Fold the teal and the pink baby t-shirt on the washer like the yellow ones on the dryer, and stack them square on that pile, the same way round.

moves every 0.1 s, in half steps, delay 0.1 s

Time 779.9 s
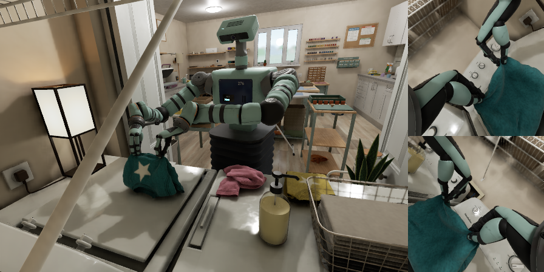C520 R434578417502592460505460409000t513533605i517545606m504546605e436568525 L458579409474592470563540567000t510463604i518461605m503451605e556544416

R506538513 L506538513502500499500
R509538520 L509538520
R511538529503500500500 L512538528
R513536535e511528529 L513536535503500500500
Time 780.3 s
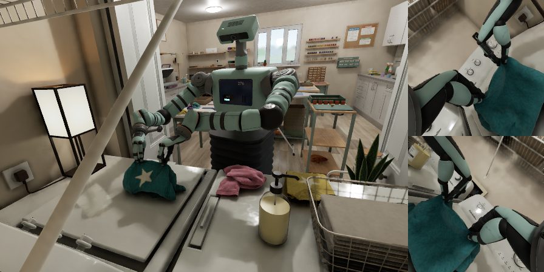C520 R435587420503592461505460408000t513533605i517545606m504546605e437573528 L459588413475592470563539567000t510463604i518461605m503451605e556549418

R514534537 L514534537
R514532537 L515530538
R512528538502500499500 L513528540e496520512
R513524540 L514526537502500499500e495518511
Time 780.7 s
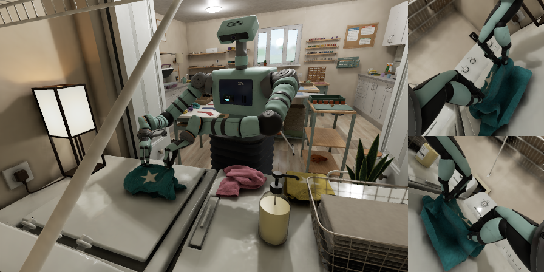C520 R437596428503592461505461408000t513533605i517545606m504546605e439579536 L461596421475592472563538568000t510463604i518461605m503451605e557556420

R514522537 L514522537e498520511
R514520537 L515522538e498522514
R514518537503500500500 L514518537502500499500e498520514
R514516537 L513514535e496520512
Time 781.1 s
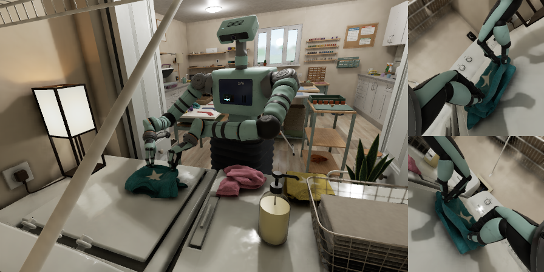C520 R439601436503592462505462408000t513533605i517545606m504546605e441582545 L464601429475593472563537568000t510463604i518461605m503451605e556561423

R511512534 L513514535e496520512
R512510531 L512510531
R511508529 L511508529
R510504525 L511506526
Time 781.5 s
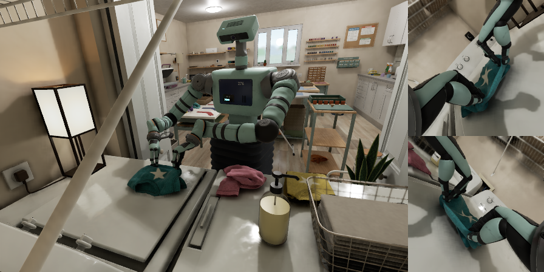C520 R442604444503593463505463407000t513533605i517545606m504546605e442584552 L466604436475593473563537568000t510463604i518461605m503451605e556565425

R509502520 L511504522
R506502513502500499500
R503498505 L503498505
hold
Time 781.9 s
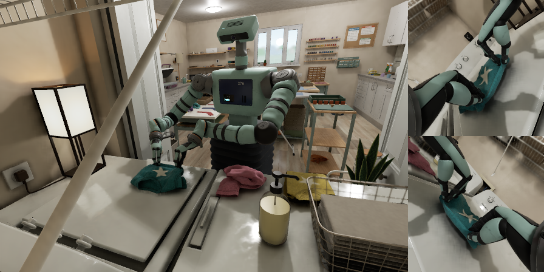C520 R443605447504593463504463407000t513533605i517545606m504546605e443584557 L467606440475593473563537568000t510463604i518461605m503451605e556568427

hold
hold
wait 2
R504500502t502520491i499485493m500496497 L503500500t505481492i498511495m501506497
R502502503t501505497i500500499m500505500 L504502502t504498498i499496500m500497499
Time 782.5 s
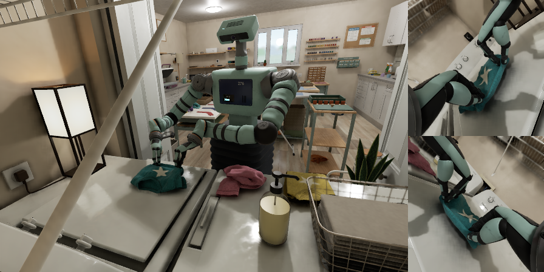C520 R443605447504593463504463407000t513533605i517545606m504546605e443584557 L467606440475593473563537568000t509463604i518461605m503451605e556568427

R502502503t500487500i500515500m500515501 L504502502t504517500i500480501m500487500
Rt499480500i499520499m500515500 L504500502t504524500i501476501m500485500
R502500503t499479500i499520498m500514500 L504500502t504524500i500477499m500487500
R502500503t499489500i499510499 L504500502t501513500i500487499m500494500
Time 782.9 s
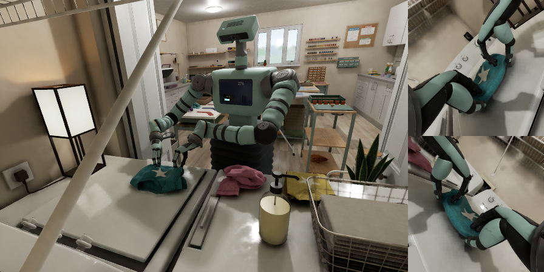C520 R443606448504593463504463407027t513520605i518560606m503560605e443584557 L467607440476593473563537568027t512479605i518443606m503438605e556568428

R501500502 L504500502t500504500i500495500
Rm500501500
Ri500499500 L504496499502500499500
R501494502503502500500 L504494499503498498500
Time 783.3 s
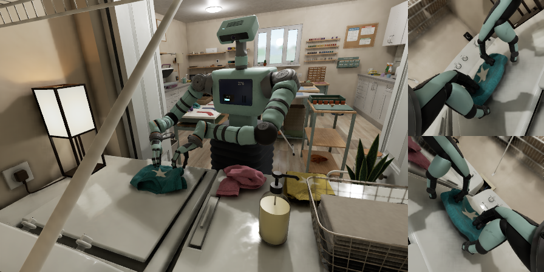C520 R442607448504593463504463407040t512513605i517566605m503566605e443585558 L467607440476593473563536568040t513487604i518434606m503435605e556569428

R500482500508504504500 L506482498505498494500e495490496
R499468496512508506500 L507468495508496490500e493482493
R497454492512510506500 L507456493511496488500
R497450492512510506500 L509452489511496488500
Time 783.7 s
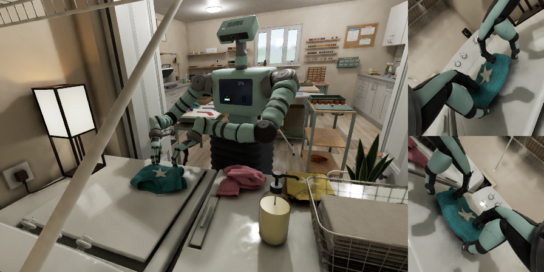C520 R442603448500595469501469405040t512513605i517565605m503566605e442583555 L468603440482596477564529571040t513487604i518434606m503435605e555567427

R496454491513508505500 L510454486511494488500
R494462487512508504500 L508462484509494489500
R490470482512506499500 L508470477509496491500
R488474476510504498500 L508474470509494496500
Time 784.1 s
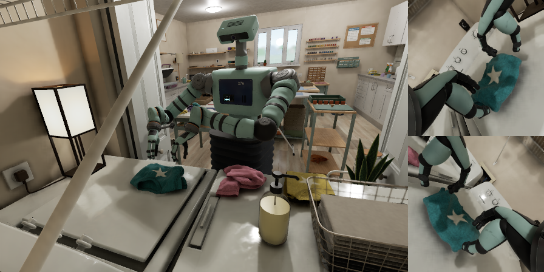C520 R440594445495598478496478402040t512513605i517565605m503566605e437578548 L470594437491598484563518575040t513487604i518434606m503435605e554564426

R486476470510504498500 L506476464509494496500
R486476466510504498500 L506478459509494496500
R485478462509504499500 L507480454509496496500
R484482460509504499500 L505484452508496497500e509476481
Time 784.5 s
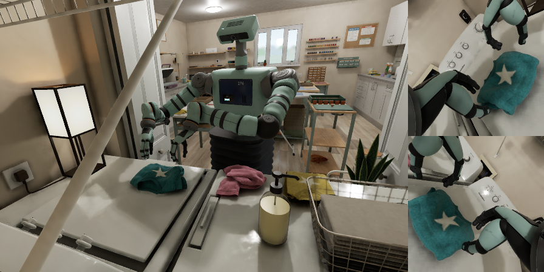C520 R436590439497599487492486401040t512513605i517565605m503566605e434572539 L471590428495600492560510579040t513487604i518434606m503435605e556561423

R484486460508504497500 L505486452508496497500
R485488462506504498500 L505486452507496495500
R484490463507504500500 L505490455505496497500
R487490465 L504494458506496498500
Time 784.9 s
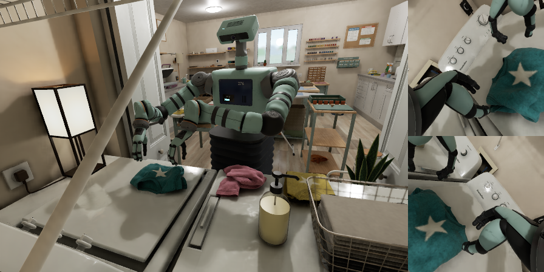C520 R432588430498600493489493401040t512513605i517565605m503566605e434567528 L471588418499600497558503581040t513487604i518434606m503435605e558556419

R488492469504502499500 L505494462504496499500
R490496472504502499500 L504494468503498498500
R495496486 L505494482
R500496497 L502496496
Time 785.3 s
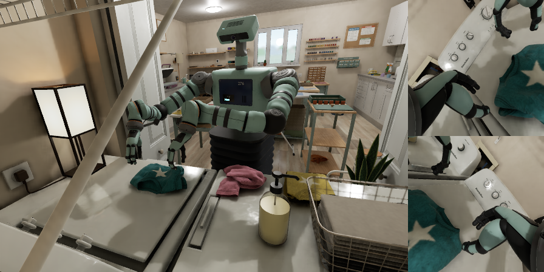C520 R429587423499600497488497401040t512513605i517565605m503566605e435563519 L472587410500600501557499582040t513487604i518434606m503435605e559554418

hold
hold
hold
hold
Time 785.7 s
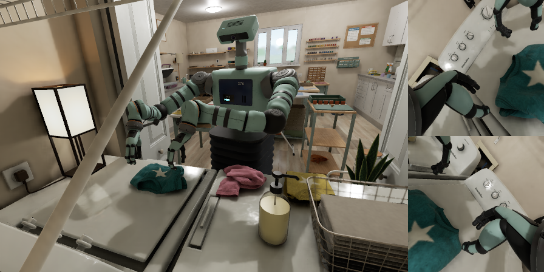C520 R429587423499600497488496401040t512513605i517565605m503566605e435563518 L472587410500600500557499582040t513487604i518434606m503435605e559554418

R500498497503502500500t500505500i500496500m500495500 L499500498502498499500t500498500i500502500m500502500
R498502497504504499500t501506499i500497500m500498500 L495504496t500493499i500505499
R497506495506506498500t500502500i500499500 L494508495504496499500t500497500i500503500m500502500
R495508493506506498500t500504499i500498500m500499500 L493512493504496499500t500496500i500503500
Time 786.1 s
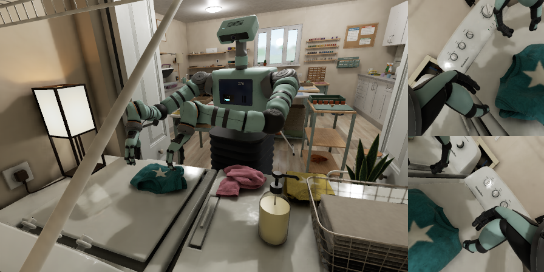C520 R428588423500600499486499401033t513517604i517563605m504563605e436563517 L471588409501600502556498583034t513483604i518437605m503436605e558554418

R494512492506508498500t501511498i500493499m500496499 L491516494505496497500t501489498i500507499m500504499
R494518492507508500500t500502500i500499500m500499500 L491520494505496497500t500499500i500502500m500501500
R495524493509508499500t500507499i500495500m500497500 L491524494505496497500t500503500i500499500m500501500
R495528493509510499500t499494501i500502501m500500501 L494528495506496498500
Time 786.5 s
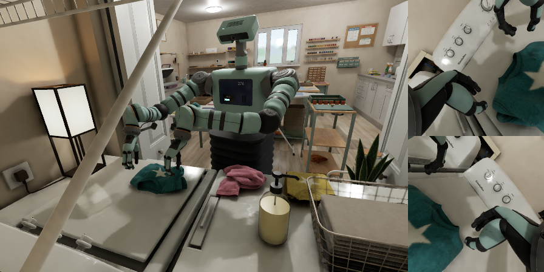C520 R426592421501600505480505402025t513523604i517559605m504561605e437562514 L468593407503600506553493585026t513478604i518441605m503438605e555554420

R498530494509510499500 L497530495508494497500
R499530496509508499500t500494501m500501500 L498532497507494495500
R502532499509506499500 L499532498503496498500
R503532500506506498500 L500532500502498499500
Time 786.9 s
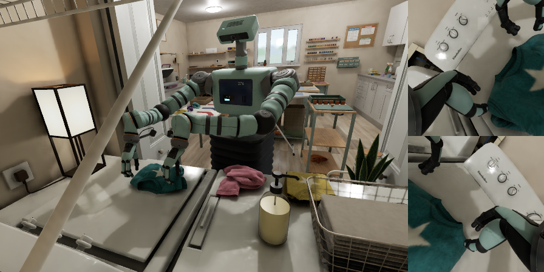C520 R425600419503599512474512404030t513518604i517560606m504561605e440562510 L467600406506599511549487586031t513483604i518439605m503438605e551556423

R501532502 L503532500
R501534502 L502530503
R501530502 L502526503
R504524502 L503522500
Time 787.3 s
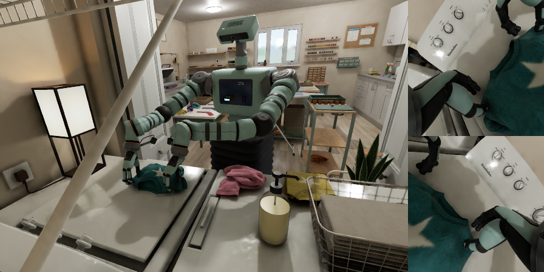C520 R425608419505599514472514405030t513518605i517560606m504561605e442564508 L466608406507599512548486586031t513483604i518439605m503438605e551559425

R504514502 L503512500
hold
hold
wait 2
R502500503 L504498502
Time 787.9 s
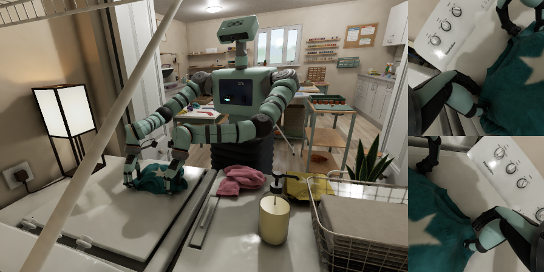C520 R425611419504599513472514405030t513518605i517560606m504561605e443565508 L467611406507599512548487586031t513483604i518439605m503438605e550560426

R502502503 L504500502
R504502502 L503500500
R504502502 L503500500
hold
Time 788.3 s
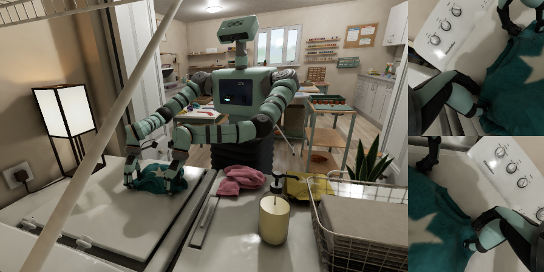C520 R425612420504599513472514405030t513518605i517560606m504561605e443565509 L467611406506599512548487586031t513483604i518439605m503438605e551560426

L504500502t500500501
R501502502i501501500 L501502502
Lt500499501
L503500500
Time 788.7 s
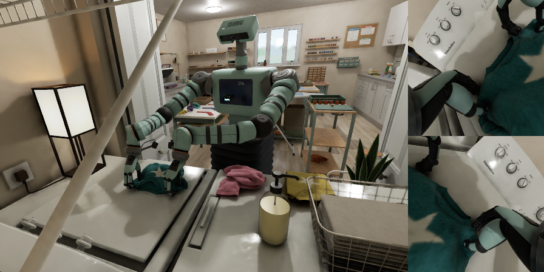C520 R425612420504599513472514405030t513518605i517560605m504561605e443565509 L467612406506599512548487586032t513483605i518439605m503438605e550561426

Ri500502500 L504502502
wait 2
Lt500500499
hold
Ri500502501
hold
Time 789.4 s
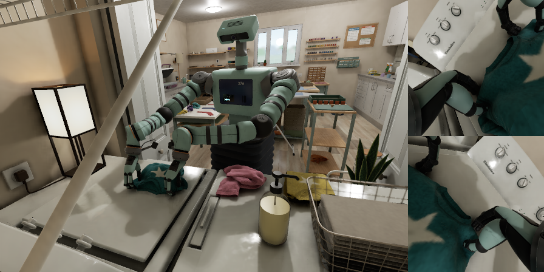C520 R425612420504599513472514405031t513517605i518560605m504561605e443565508 L467612407506599512549487586031t513482604i518439605m503438605e551561426

Rt500505500i500498501m500496500 L503502500502500499500t500497500i500503500m500503500
R504502502503500500500t500506500i500496500m500495500 Lt500496500i500505500m500505500
R502502503504500499500i500495500m500495500 L502504503503500498500
R502502503506500498500t500505500i500494500m500495500 L503504505505500497500t500496500i500505500m500505500
Rt500505500m500495500 L503502505i500504500m500505500
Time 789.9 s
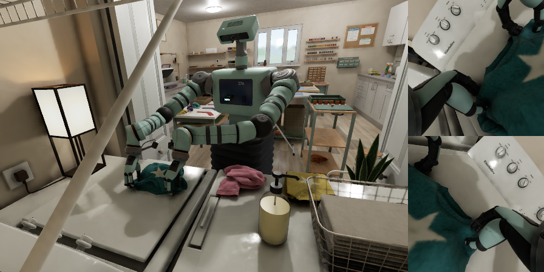C520 R425612420504599514472515405022t513522605i517557605m504557605e443565508 L467612406507599513548486586025t513480604i518442605m503443605e550560427

R502500503504500499500t500505500i500495500m500495500 L503502505503500498500t500496500i500504500m500505500
R501500504504500499500t500505500i500495500m500495500 L502502503506500498500t500496500i500505500m500505500
R501502504504500499500t500506500i500495500m500495500 L504502502t500496500m500505500
R502500503504500499500t500506500i500495500m500495500 L505502504503500498500t500496500i500504500m500505500
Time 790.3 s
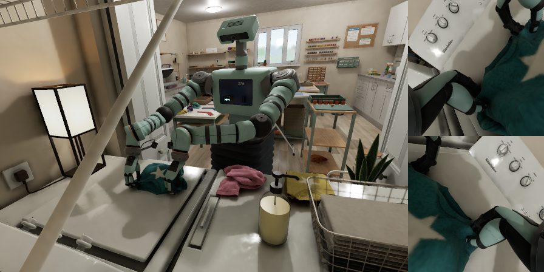C520 R426612420505598517472518406011t513527605i517550605m504551605e444564507 L467612407508598516548482586017t513476604i518446605m503448605e550560427

R503500505504500499500t500507499i500495500m500494499 L505502504505500497500t500495500i500505500m500505500
R502502503504500499500t500508499i500495500m500494499 Lt500495500m500505500
R502502503504500499500t500506499i500494499m500494499 L502502503503500498500t500495500i500505500m500505500
R501502504504500499500t500503499i500493499m500494500 L502502503503500498500t499494500i500505500m500505500
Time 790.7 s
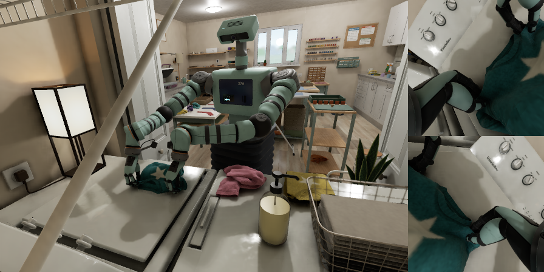C520 R426612420506598520472521406003t513530606i518546606m503546606e444564506 L467612407510598518548479585008t513473605i518451605m503454605e549560427

R501502504506500498500i500498499m500494499 L504502502503500498500t500493500i500506500m500506500
Rt500508498i500497499m500498499 L504502502503500498500t500498499i500506499m500506499
R502500503t501519495i499492497m501496497 Lt500498499i500508498
Rt502527490i498487494m501493496 Lt500488497
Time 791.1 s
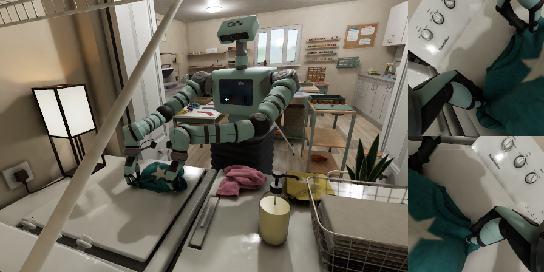C520 R426612421507597523473524407003t513527606i518542606m503542606e445563504 L467612408511597521547476585003t513472606i518455606m503459607e548559427

R502500503t502531487i498484492m501491495 Lt501478493i498511495m501505496
Rt502532487i496484492m500490495 Lt502470489i498515493m501508495
Ri495486493 Lt503470488i498516493
Ri496483492 L503504500i500517492
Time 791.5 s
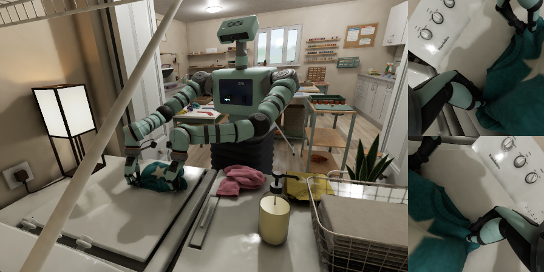C520 R426612421507597523473524407001t513529606i520542606m504543606e445563504 L467612408511597521547476585000t513471606i516457606m504460605e548559427

Lm501509495
Lt503471487i499517492
R501500502 L503502500
R501494502498498501500 L505494504497500502500
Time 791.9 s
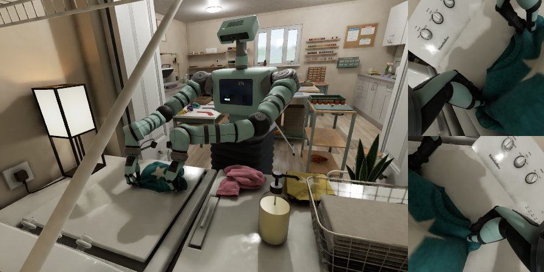C520 R426612421507597523473524407000t513530606i518543606m501542606e445563504 L467612408511597521548476585000t513471606i517457606m502461605e548559428

R501484504494498502500 L508486504495500503500
R503476505491498501500i497482491 L508478504493500505500
R503472505491496501500 L509472506492500506500
R503468505490494502500 L509468506492502506500
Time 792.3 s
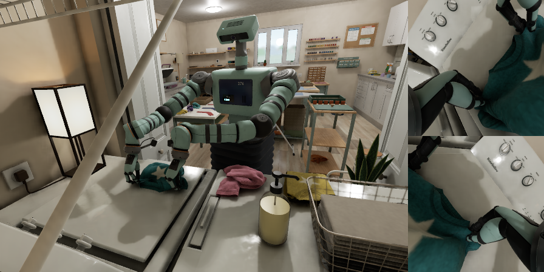C520 R426610421506598520474520406000t513530606i518543606m501542606e443564507 L468610408509598518548480585000t513470606i518457606m502461605e551560426

R505464504490494502500t503531487 L509464506490502507500
R503462505490494502500 L508462504490502507500
R502460503488496504500 L507460503490502507500
R501458502488498504500m503490495 L504458502489500505500
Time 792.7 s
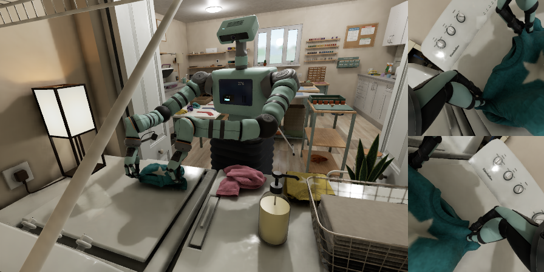C520 R426603422503599512478512403000t513530606i519544606m501542606e440564511 L469603409504599511550488586000t513470606i518457606m502461605e554560423

R503456500488498504500 L503456500488500504500
R503454500488498504500 L501456502488500504500
R502456499487500502500 L500456500488500504500
R500456497488500501500 L502456496488500504500
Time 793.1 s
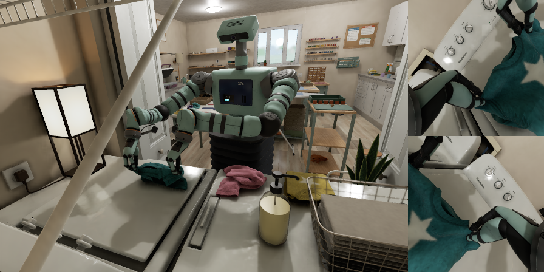C520 R426594421500600503479503402000t513530606i519544606m501543606e438563515 L469594409501600502550498586000t513470606i518457606m502461605e555557421

R502458496490500502500 L502458496490500502500
R501460494491500504500 L502460496491500504500
R501462494491500504500 L501462494491500504500e498480494
R501464494490500502500 L501466494491500501500e497480495
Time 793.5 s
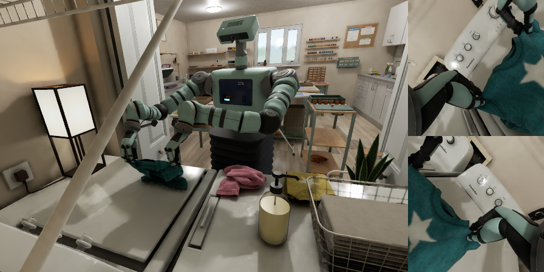C520 R426585420498600494479494402000t513530606i519544606m501543606e436562516 L469585407498600494550506586000t513470606i518457606m502461605e555554420

R502468496491500501500 L501468494491500501500e497484495
R500474497494500502500 L502472496492500503500
R500478497494500502500 L500480497
R502486499 L502488499498500501500
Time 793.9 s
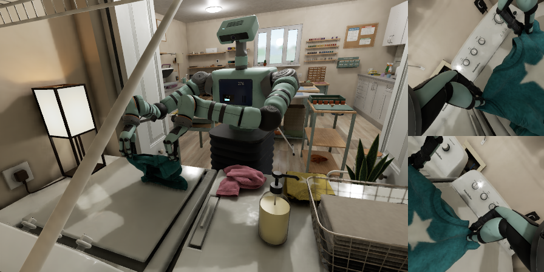C520 R425579418497599488479488403000t513531606i519544606m501543606e435561516 L468579406496599488550513586000t513470606i518457606m502461605e555551419

hold
R503496500
hold
R503494500 L503494500
R504486502497500502500 L503486500496500501500
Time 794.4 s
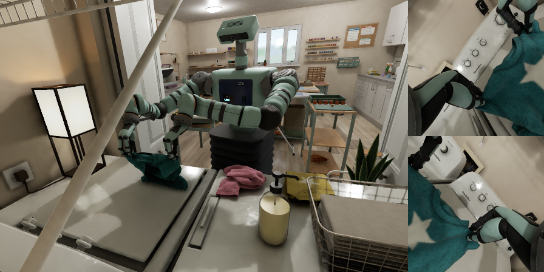C520 R425578418496599487479486403000t513531606i519544606m501543606e435560516 L468578405496599487550513586000t513470606i518457606m502461605e555550419

R504478502494500502500 L504478499494500502500
R504472499492500503500 L504472499492500503500
R505466497492500503500 L504468499491500501500
R505462497490500502500 L505464497490500502500
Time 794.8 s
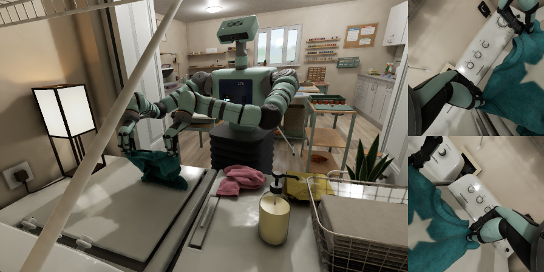C520 R425574418495598483479482404000t513531606i519544606m501543606e435560517 L468574405495598483550517585000t513470606i518457606m502461605e555549418

R504460495488500504500 L504460495488500504500
R504458492488500504500 L503456493488500504500
R505454489488500504500 L503454490488500504500
R504452488486500505500 L504454488486500505500
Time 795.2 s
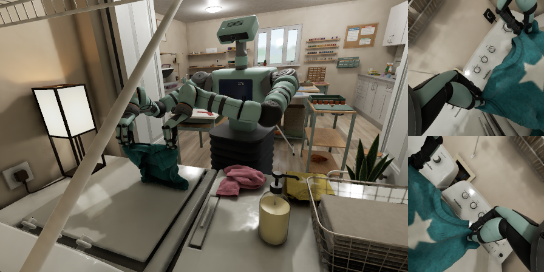C520 R426566416493597475480474406000t513531606i519544606m501543607e434558516 L468566403493597475549525583000t513470606i518457606m502461605e555546417

R502452486485500506500 L504452485486500505500
R501450484485500506500 L503450483485500503500
R501450484486500505500 L500450483483500504500e501470494
R502450482486500505500 L500450483486500505500
